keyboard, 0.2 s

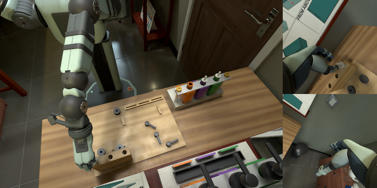R -631 297 292, 1 100 -1, -22 0 -98, 81, tips 13 -10 103, 18 89 104, 3 90 105, -11 90 102. L -192 555 107, 0 100 1, -14 -1 99, 23, tips 13 -21 105, 20 -57 105, 5 -57 105, -8 -34 55. Base. Camera 1536, -3 84 54, 100 3 0

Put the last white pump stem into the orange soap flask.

L> w1 x1
